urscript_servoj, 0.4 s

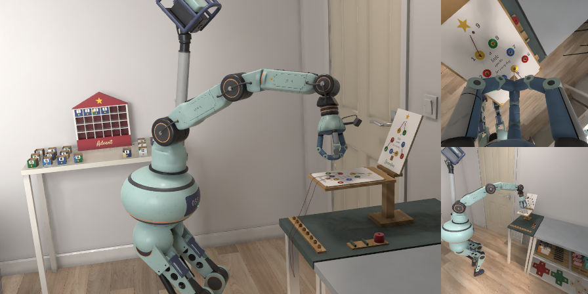R joints 12 46 40 -16 73 119, 664 -216 1041, 13 -32 -94, -62 -76 18, 0, tips 0 -6 132, 6 3 132, -6 3 132. Torso joints 248. Base. Camera 901 -1901 1517, -34 91 -24, 94 34 -7
servoj([0.2117, 0.8101, 0.7006, -0.2739, 1.2824, 2.0759])
rq_move(255)
set_thumb([0.000, -0.006, 0.132])
set_index([0.006, 0.003, 0.132])
set_middle([-0.006, 0.003, 0.132])
set_torso([0.248])
set_base([0.000, 0.000, 0.0000])

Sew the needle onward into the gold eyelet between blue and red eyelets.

servoj([0.2160, 0.8145, 0.7098, -0.2736, 1.2683, 2.0754])
set_thumb([0.001, 0.000, 0.127])
set_index([-0.006, -0.003, 0.122])
set_middle([0.002, -0.001, 0.127])
set_base([0.000, 0.000, 0.0001])
